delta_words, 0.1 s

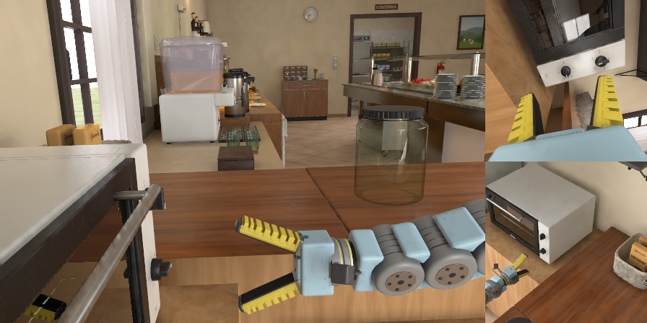R -16 281 534, -100 0 -2, 0 -100 2, 92. Camera 303, -1 23 97, 100 3 0

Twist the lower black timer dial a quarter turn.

done
